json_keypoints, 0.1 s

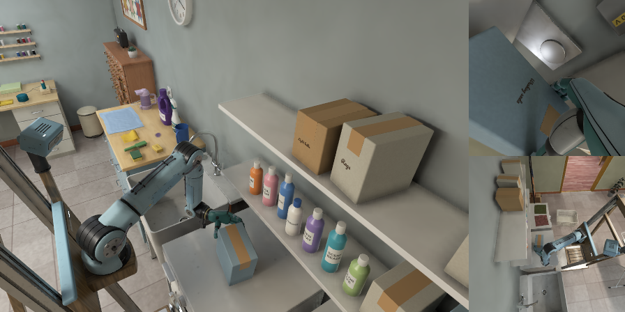R 672 -50 189, -17 -98 5, 99 -17 -1, 96, tips 15 -19 120, 22 110 120, 3 110 124, -12 109 121, -28 105 101. Camera 231 -831 1247, 42 70 -57, 86 -51 0
{"arm": {"points": [692.7, 68.0, 182.8, 615.3, -40.3, 189.5, 729.6, -60.0, 188.0], "thumb": [15.4, -18.5, 120.0], "index": [21.9, 110.5, 120.0], "middle": [3.4, 109.6, 124.4], "ring": [-12.2, 109.3, 120.6], "little": [-27.6, 105.4, 101.5]}}

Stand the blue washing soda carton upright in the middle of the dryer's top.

{"arm": {"points": [695.2, 87.7, 153.7, 618.3, -19.8, 171.0, 732.7, -39.2, 169.3], "thumb": [12.1, -0.6, 124.0], "index": [22.3, 101.9, 122.8], "middle": [3.9, 95.8, 126.0], "ring": [-12.1, 100.5, 123.6], "little": [-27.7, 105.3, 101.6]}}
